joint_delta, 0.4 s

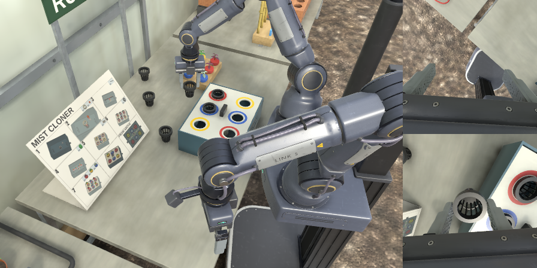R joints -9 34 -24 97 -9 48 71, 478 -292 176, 0 0 -100, -97 -25 0, 53. L joints 4 -4 -19 106 -21 71 4, 320 400 325, 0 0 -100, 35 -94 0, 110. Torso joints 583. Base. Camera 312 792 1025, 7 -69 -72, -99 -13 3

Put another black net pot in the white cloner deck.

R366451513589465509657496 L500500500499500500500500 B500500500
